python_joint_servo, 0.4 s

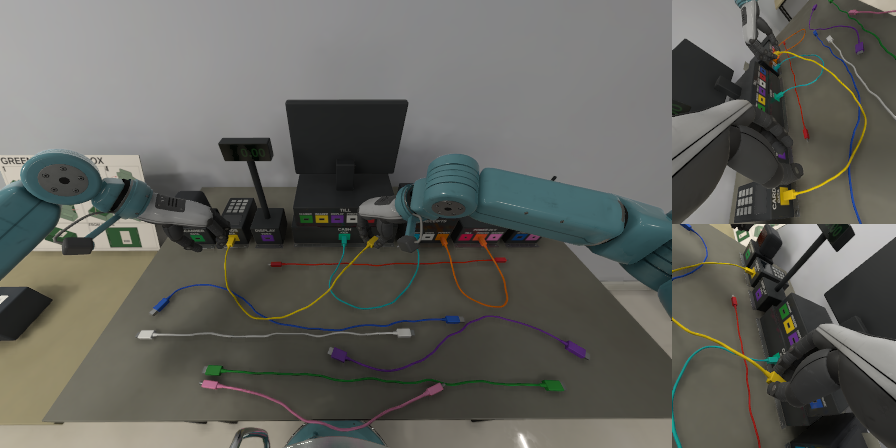R joints 83 42 -79 118 59 -66 35, 471 -82 137, 3 -3 -100, 73 69 0, 11, tips 16 34 124, 22 59 126, 4 60 126. L joints 43 60 -25 114 89 -79 -33, 446 268 152, 9 4 -99, -35 94 0, 26, tips 15 -26 124, 21 -68 126, 4 -67 126. Torso joints 312. Base. Head 0 46. Camera 148 0 519, 70 0 -72, 0 -100 0
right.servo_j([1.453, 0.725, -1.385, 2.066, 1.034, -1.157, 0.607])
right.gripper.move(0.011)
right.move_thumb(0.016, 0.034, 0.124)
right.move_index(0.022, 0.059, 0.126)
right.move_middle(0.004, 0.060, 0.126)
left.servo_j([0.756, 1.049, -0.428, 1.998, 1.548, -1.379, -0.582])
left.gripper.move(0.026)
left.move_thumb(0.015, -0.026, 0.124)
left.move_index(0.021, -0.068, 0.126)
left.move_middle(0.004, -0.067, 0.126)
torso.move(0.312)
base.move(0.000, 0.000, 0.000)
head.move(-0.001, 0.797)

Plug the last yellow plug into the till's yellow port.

right.servo_j([1.462, 0.691, -1.384, 2.022, 1.089, -1.126, 0.506])
right.gripper.move(0.000)
right.move_thumb(0.018, 0.056, 0.116)
right.move_index(0.020, 0.043, 0.120)
right.move_middle(0.004, 0.052, 0.123)
left.servo_j([0.756, 1.049, -0.428, 1.997, 1.549, -1.379, -0.582])
left.move_middle(0.004, -0.068, 0.126)
head.move(0.001, 0.797)
